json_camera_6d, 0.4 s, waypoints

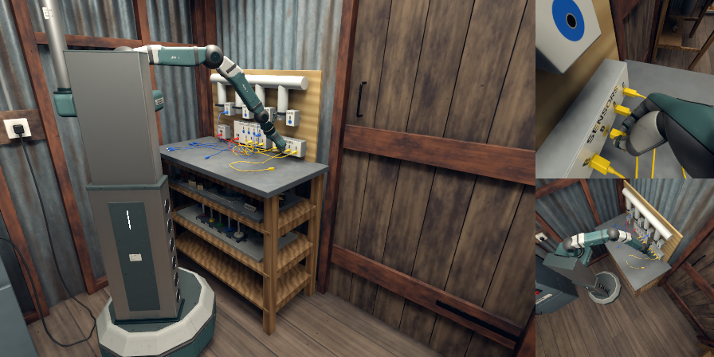R 68 -161 1596, 6 41 91, 67 66 -34, 1, tips 15 35 124, 16 57 125, 7 45 63. Base. Camera 1325, 1 -93 -35
{"arm": {"position": [0.068, -0.161, 1.596], "rotation": [0.742, -0.627, 0.237, 0.667, 0.661, -0.343], "gripper": 0.001, "thumb": [0.015, 0.035, 0.124], "index": [0.016, 0.057, 0.125], "middle": [0.007, 0.045, 0.063]}, "base": [0.000, 0.000, 0.000]}

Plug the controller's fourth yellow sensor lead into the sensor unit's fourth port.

{"arm": {"position": [0.079, -0.171, 1.611], "rotation": [0.735, -0.631, 0.249, 0.677, 0.657, -0.332], "gripper": 0.001, "thumb": [0.017, 0.066, 0.111], "index": [0.022, 0.028, 0.110], "middle": [0.007, 0.045, 0.064]}, "base": [0.000, 0.000, -0.001]}
